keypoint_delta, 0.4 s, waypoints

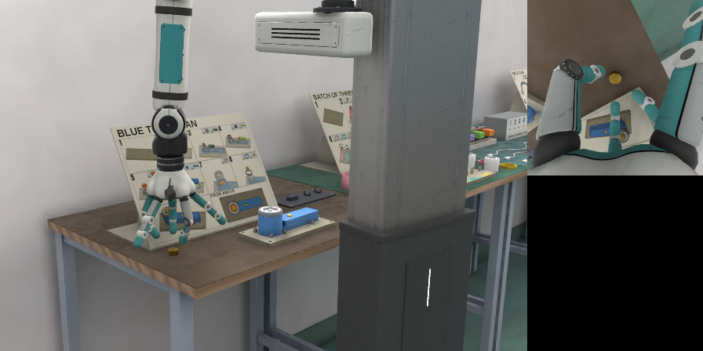R -200 468 1373, 1 100 0, -68 0 73, 59, tips 0 -37 147, 112 -36 129, 22 30 147, -22 31 146, -113 -37 129. Base. Camera 518, 0 24 97, 100 -1 0

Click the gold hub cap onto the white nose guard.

R500521500490501510509501490t500508500i500499500m495494500r505494500l500500501 B500500500
